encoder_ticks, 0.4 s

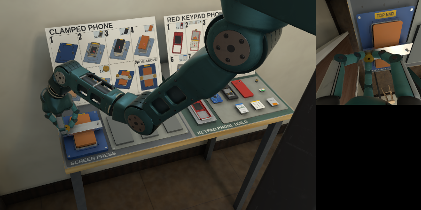R joints -14 27 72 9 -66 163, 556 135 43, -8 -5 -100, -86 -49 10, 22, tips 0 -18 151, 17 10 152, -17 10 152. Torso joints 762. Base. Camera -151 439 818, 51 -54 -67, -68 -73 7
1885,2351,2869,2156,1302,3906,22,0,-18,151,17,10,152,-17,10,152,762,0,0,2048

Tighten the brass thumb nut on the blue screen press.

1878,2341,2885,2118,1313,3970,7,0,-15,149,8,7,148,-6,5,147,762,0,0,2048
